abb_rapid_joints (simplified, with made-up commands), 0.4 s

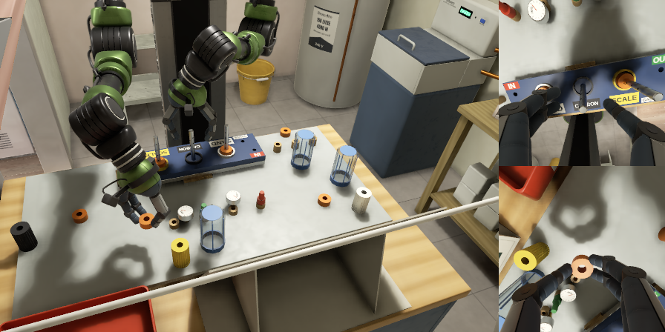R joints 5 25 75 32 -75 125, 668 -211 91, 1 0 -100, -66 -75 -1, 23, tips 0 -21 145, 12 18 147, -12 19 147. L joints -33 11 103 34 -95 120, 444 -79 128, 5 4 -100, -20 -98 -5, 62, tips 0 40 146, 12 -39 147, -12 -39 147. Torso joints 734. Base. Camera 1239 -172 722, -72 23 -66, 26 96 5
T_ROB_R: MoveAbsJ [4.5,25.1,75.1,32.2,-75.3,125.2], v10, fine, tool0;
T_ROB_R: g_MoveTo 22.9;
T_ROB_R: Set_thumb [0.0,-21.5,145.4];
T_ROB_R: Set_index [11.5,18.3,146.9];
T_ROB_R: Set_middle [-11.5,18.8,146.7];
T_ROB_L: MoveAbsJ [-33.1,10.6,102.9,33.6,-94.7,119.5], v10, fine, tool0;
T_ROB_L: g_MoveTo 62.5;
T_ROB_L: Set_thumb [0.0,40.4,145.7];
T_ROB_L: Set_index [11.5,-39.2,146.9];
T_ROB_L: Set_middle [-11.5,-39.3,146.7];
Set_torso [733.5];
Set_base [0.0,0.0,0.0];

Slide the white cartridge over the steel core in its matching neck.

T_ROB_R: MoveAbsJ [-0.2,13.9,99.0,33.5,-89.2,128.0], v300, fine, tool0;
T_ROB_R: g_MoveTo 8.3;
T_ROB_R: Set_thumb [0.0,-12.3,142.7];
T_ROB_R: Set_index [11.5,10.7,144.4];
T_ROB_R: Set_middle [-11.5,12.2,144.9];
T_ROB_L: MoveAbsJ [-24.5,11.9,109.1,32.4,-98.3,128.6], v200, fine, tool0;
T_ROB_L: g_MoveTo 62.8;
T_ROB_L: Set_thumb [0.0,40.4,145.6];
T_ROB_L: Set_index [11.5,-39.4,146.8];
T_ROB_L: Set_middle [-11.5,-39.7,146.6];
